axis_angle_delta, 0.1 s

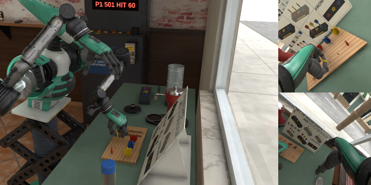R 403 -327 406, 0 0 -100, 100 0 0, 96, tips 15 -12 123, 21 106 124, 4 106 125, -13 107 122, -28 104 102. L 414 -123 32, 1 9 -100, -98 17 1, 0, tips 18 -36 105, 19 -54 107, 6 -44 69, -10 -40 61, -21 -39 55. Base. Camera 662 -1153 669, -14 92 -36, 99 16 2

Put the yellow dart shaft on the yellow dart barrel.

right position: 0.0 0.0 0.0; thumb: 0.0 0.0 0.0
left position: 0.2 2.5 2.7; rotation: 0.02 -0.07 1.00 3.9; thumb: 0.0 -0.3 -0.1; index: 0.0 0.2 -0.1; middle: 0.0 0.0 -0.3; ring: 0.0 0.0 -0.2; little: 0.0 0.0 -0.1
base: 0.0 0.0 0.0
